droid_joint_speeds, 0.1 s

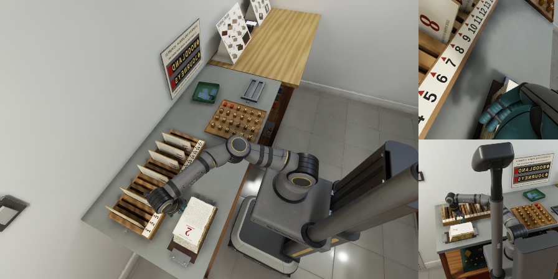R joints -5 75 83 65 106 -103 -1, 457 312 76, 14 38 -91, -31 -86 -41, 22, tips 13 22 105, 17 57 105, 4 57 105. Torso joints 574. Base. Camera 206 451 887, 28 -52 -81, -90 -43 -4

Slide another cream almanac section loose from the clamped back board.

[0.12, -0.04, 0.05, 0.39, 0.07, 0.05, 0.27, 0.72, 0.000, 0.000, 0.000, 0.000, 0.000, 0.000, 0.000, 0.000, 0.000, 0.000, 0.000, 0.000, 0.00]
